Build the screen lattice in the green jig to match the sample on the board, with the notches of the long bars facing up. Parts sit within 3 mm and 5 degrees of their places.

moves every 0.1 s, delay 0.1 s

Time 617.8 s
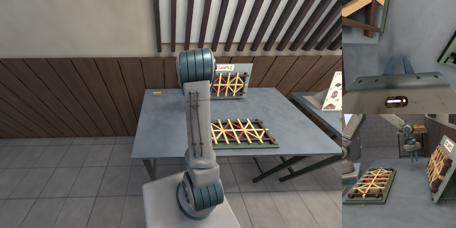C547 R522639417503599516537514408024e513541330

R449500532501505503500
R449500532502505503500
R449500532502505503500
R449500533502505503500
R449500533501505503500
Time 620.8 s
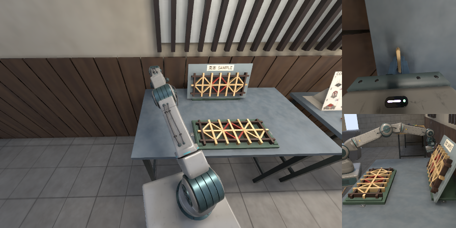C547 R469653453496598521516521404009e492585356

R501498500
R500489500
R501478500
R506470497500502500500
R514467492499504500500
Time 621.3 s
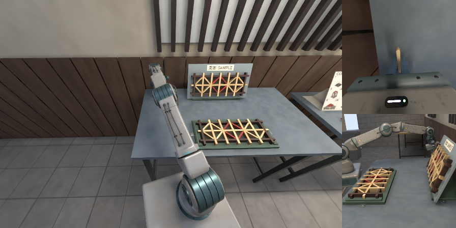C547 R471644452496598521514521403009e493582356

R527474485499506500500
R539483479498507499500
R548493474498507499500
R551497472498508499500
R552500471498508500500
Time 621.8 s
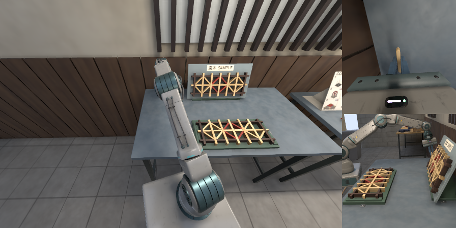C547 R491639441499598518502519402009e498562346

R551499471498508500500
R552499471498508500500
R552500471497508500500
R552500471497508500500
R552500472498508500500
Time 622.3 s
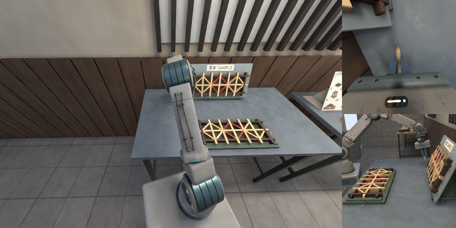C547 R514639428500599515490515402009e507549338

R551499471498507500500
R551500471498507500500
R551500472498508500500
R551500472498508500500
R552500471498508500500
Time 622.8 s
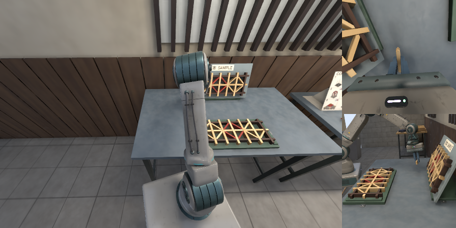C547 R540639414502599513477513403009e517542332

R552500471498508500500
R551500471498508500500
R551499471498508501500
R551500471498508501500
R552500472498508501500
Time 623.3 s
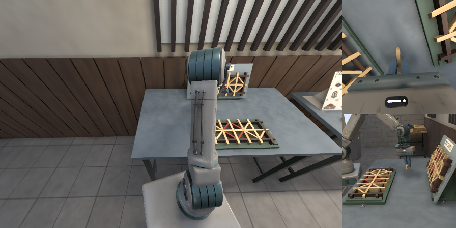C547 R566639400502600509464510407009e527538328

R551500471498508500500
R551500471498507500500
R551500471498507500500
R551500471498508501500
R551500472498508501500
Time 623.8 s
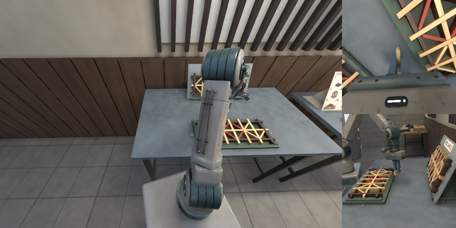C547 R591639386502600506452506413009e537538327

R551500472499508501500
R551500471499508501500
R551500471499508501500
R550500471498508501500
R549501472498508500500
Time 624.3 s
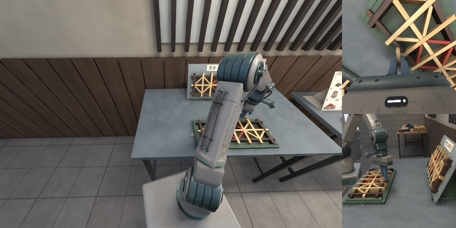C547 R617639372501600503440503420009e550542327

R544501475498508500500
R536500479499507501500
R525502486499506501500
R515505492500504501500
R507505497500502500500
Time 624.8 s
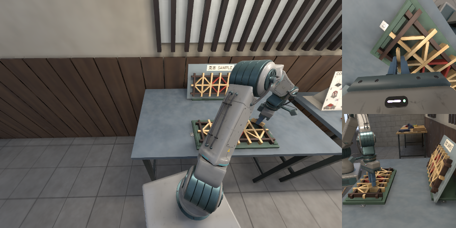C547 R633640363500600501431501427009e560546328

R503503498500501500500
hold
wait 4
R499500501
hold
hold
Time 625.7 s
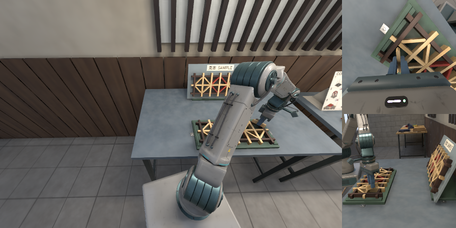C547 R634641362500600501431501428009e561547329

hold
R500504500
R500507500
R500508500
R500506500
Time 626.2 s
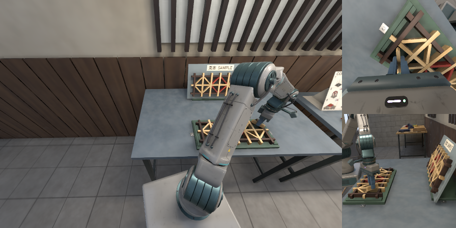C547 R634643363500600501431501428009e561548329

R500506500
R500506500
R500504500
hold
hold
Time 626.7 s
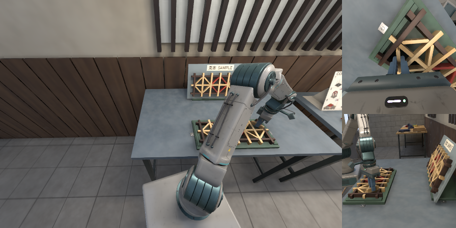C547 R634645363500600501431501428009e562548330

R500506500
R500512500
R500513500
R500508500500500500510
R500503499500500500509
hold
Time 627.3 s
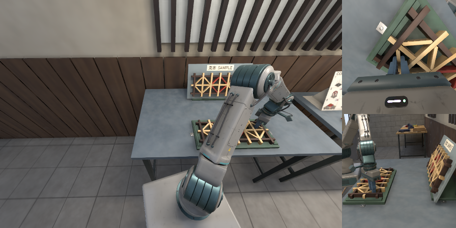C547 R634649363500600501431501428019e563550331

hold
R500498500
R499489500
R499479500500501500500
R499470499500505500500
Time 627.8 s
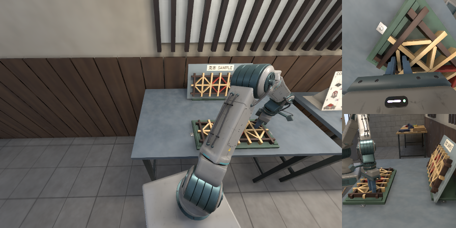C547 R633644362500600501430500428018e562549330

R498467498500509500500
R495466497500512500500
R493468494500515500540
R492472494500516500540
R493475493500516500540
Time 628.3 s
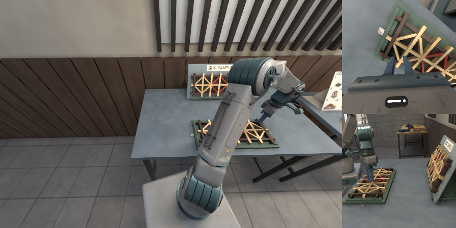C547 R631629360500600502416501446063e556542326

R492476493500516500540
R492475493500516500540
R492475494500516500518
R493476494500516500500
R492476494500516501500
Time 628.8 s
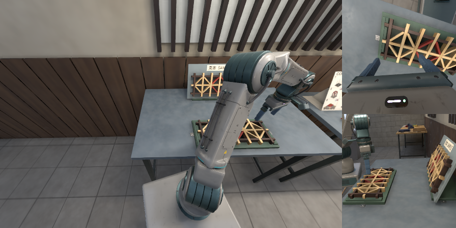C547 R627618357500600502405501469110e550538322

R492476493500515501500
R493476494499515500500
R494476495499515500500
R496478497500513500500
R498482497500510500500
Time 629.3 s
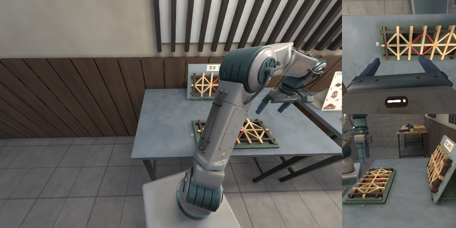C547 R624605354500600501400500496110e545534318

R499489499
hold
hold
hold
hold
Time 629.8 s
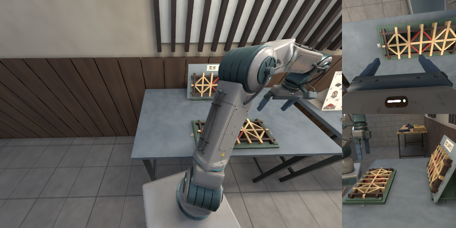C547 R624603354500600501400500499110e545534318

hold
hold
hold
hold
hold
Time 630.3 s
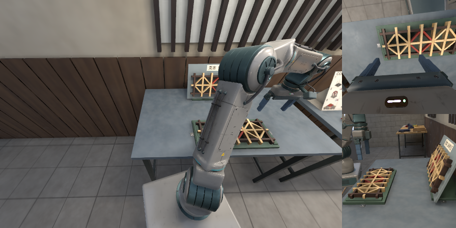C547 R624603354500600501400500499110e545534318

done
